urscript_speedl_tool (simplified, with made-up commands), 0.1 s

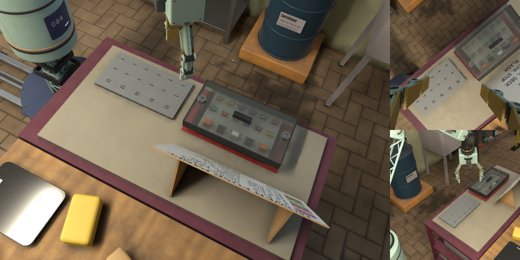R 9 701 636, 1 100 -1, 29 -2 -96, 138. Base. Camera 1800, 7 87 49, 100 -8 0

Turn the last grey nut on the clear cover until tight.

speedl(in_tool([0.000, 0.002, 0.007, 0.04, -0.02, 0.00]), a=5)
rq_move(1)
set_base([0.000, 0.000, 0.00])
